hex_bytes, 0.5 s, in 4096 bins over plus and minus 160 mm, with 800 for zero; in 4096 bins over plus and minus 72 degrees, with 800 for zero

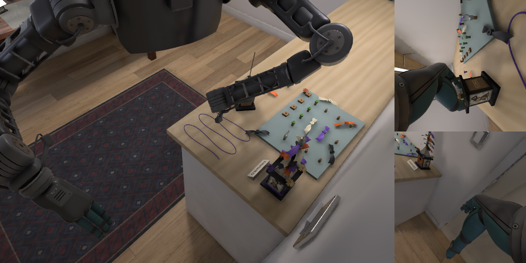R -257 596 215, 0 100 -1, 90 0 -43, 96, tips 15 -12 123, 21 106 124, 4 106 125, -13 107 122. L 191 699 753, 4 53 85, -100 4 2, 21, tips 15 -22 125, 15 -72 125, 7 -44 74, -10 -40 66. Base. Camera 1612, 1 79 62, 100 -1 0

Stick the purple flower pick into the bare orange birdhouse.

8008008008008008000008008008008008008008008008008008008008A67AD6337357F67C8C9D800800800800800800800800800800800800800800800
